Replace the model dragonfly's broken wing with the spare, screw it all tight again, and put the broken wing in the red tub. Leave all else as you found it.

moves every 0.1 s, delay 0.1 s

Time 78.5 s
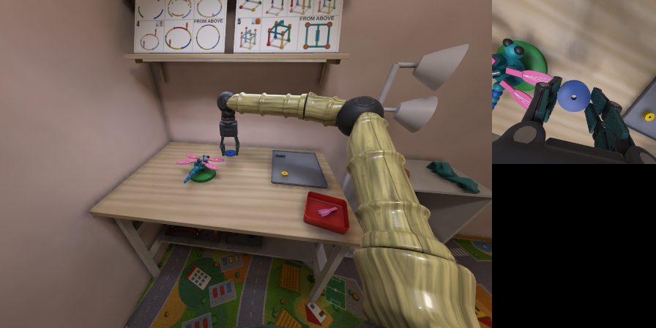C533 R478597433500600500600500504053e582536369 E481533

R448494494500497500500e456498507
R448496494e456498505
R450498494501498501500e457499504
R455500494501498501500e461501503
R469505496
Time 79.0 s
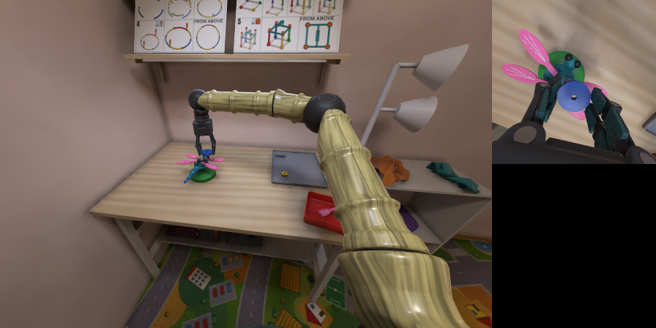C533 R449594430500600500600500509053e557534373 E481533

R483508498
R493506499
R498502500500499500500
R499500500
R500500500
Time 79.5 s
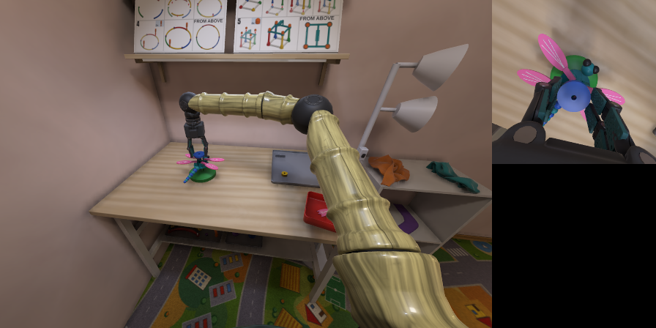C533 R442597429500600500599500510053e548535373 E481533

hold
R501500500
R502500500
R502500500
hold
hold
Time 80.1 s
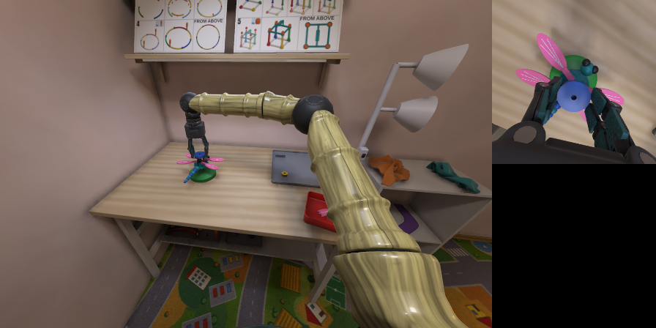C533 R443597429500600500600500510053e549535373 E481533

R499502499
R498504499
R498504500
R499503500
R500503500
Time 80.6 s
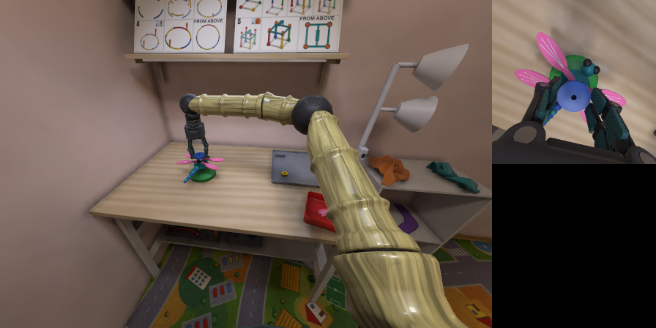C533 R442598429500600500600500510053e548536373 E481533

R501503500
R500505499
R500507499
R500509500
R500508500
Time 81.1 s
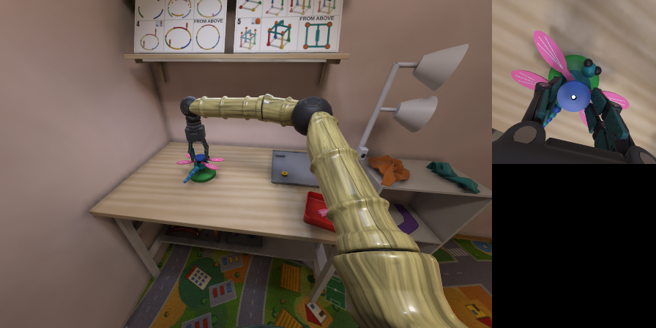C533 R442601429500600500600500510053e549537374 E481533

R500505499
hold
hold
hold
hold
R499500500500500500515
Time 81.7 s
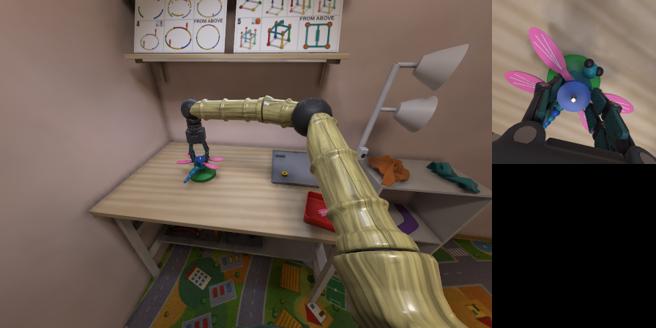C533 R443603429500600500600500510053e549538374 E481533

Re500503501
hold
hold
R500498499
R500491500
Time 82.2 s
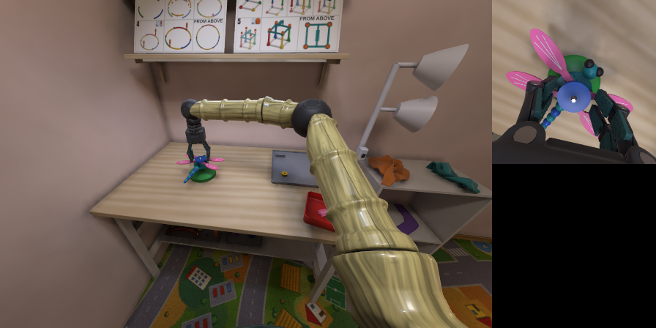C533 R442604429500600500600500510068e549538374 E481533

R503483500500500500482
R515480499500501500500
R529481498e529493497
R542489498500501500500e541498497
R548498498500501500500
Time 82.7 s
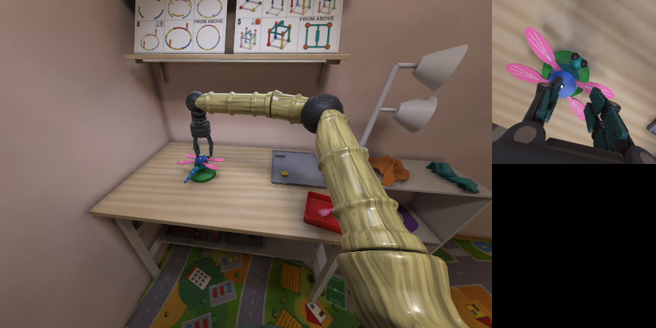C533 R451595429500600501600500509050e555535373 E481533

R550503498499502500500
R550505498499502500500e546503493
R550507498499502500500e546506492
R551509498500502499500e545507490
R551509498500503499500e543507489
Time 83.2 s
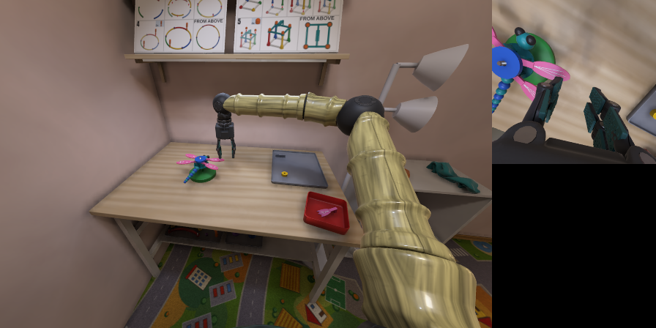C533 R479598427499600500600501505050e581535369 E481533

R550509497e543508487
R549509498499502500500e541508486
R550510498499503500500e540509485
R550509498500503499500e539510484
R549509497500502499500e538511483
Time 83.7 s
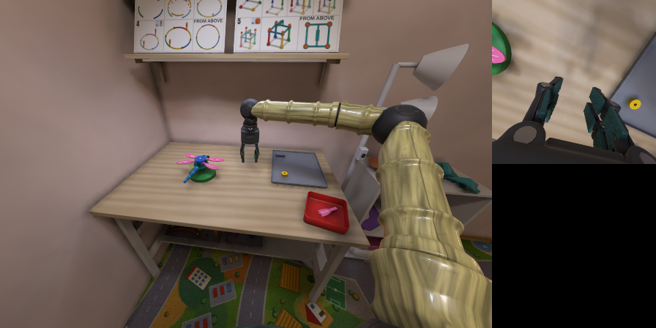C533 R507603426499600500600501500050e606540361 E481533

R549509498500502500500e537511481
R549509498499502500500e536511480
R549509497499502499500e534513480
R549510498500502499500e533513479
R547512498500502500500e530513479
